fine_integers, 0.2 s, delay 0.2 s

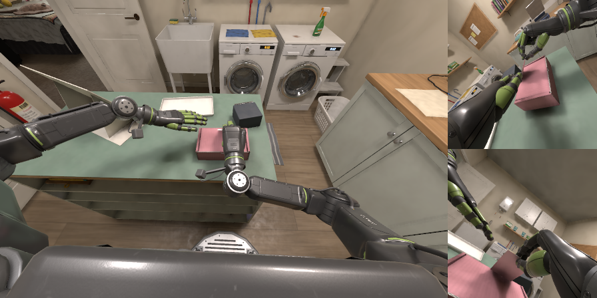R 489 7 994, 85 6 -52, 52 3 85, 0, tips 16 42 123, 23 53 125, 7 52 124, -10 43 56, -22 42 51. L 498 183 948, 9 -21 -97, -40 89 -23, 30, tips 55 -104 74, 27 -144 97, 4 -154 101, -18 -145 97, -40 -123 85. Base. Head 2 53. Camera 97 5 1405, 60 2 -80, 4 -100 0
48883,711,99392,15650,16632,9388,0,1573,4156,12313,2310,5263,12499,686,5196,12380,-989,4343,5567,-2206,4191,5113,49818,18281,94843,-6494,30056,-3522,3002,5532,-10365,7423,2710,-14360,9677,446,-15374,10143,-1777,-14504,9747,-4021,-12319,8480,0,0,0,418,9300

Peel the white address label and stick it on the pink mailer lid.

47484,588,95912,15642,16629,9388,0,1740,5335,11881,2146,4571,12173,594,4579,12079,-1000,4314,5568,-2169,4200,5152,49811,18273,94848,-6490,30053,-3526,3028,5477,-10387,7430,2772,-14332,9695,451,-15387,10134,-1758,-14488,9765,-4029,-12320,8477,5,-1,0,414,9299
